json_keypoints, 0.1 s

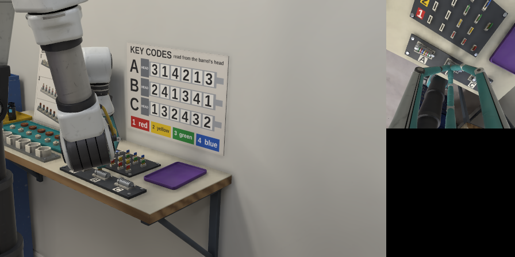R 376 40 45, 0 0 -100, -7 -100 0, 0, tips 0 -7 200, 5 3 199, -5 3 199. Camera -488 -880 524, 79 55 -28, 58 -82 3
{"arm": {"points": [376.3, 40.3, 165.3, 377.1, 50.1, 45.2, 375.8, 30.2, 45.3], "thumb": [0.0, -6.9, 199.8], "index": [5.1, 3.4, 199.1], "middle": [-5.1, 3.0, 199.4]}}

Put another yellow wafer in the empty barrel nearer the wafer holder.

{"arm": {"points": [376.8, 40.7, 163.4, 377.7, 50.6, 43.4, 376.4, 30.6, 43.4], "thumb": [0.0, -5.9, 199.8], "index": [4.1, 3.4, 199.1], "middle": [-5.1, 3.0, 198.4]}}
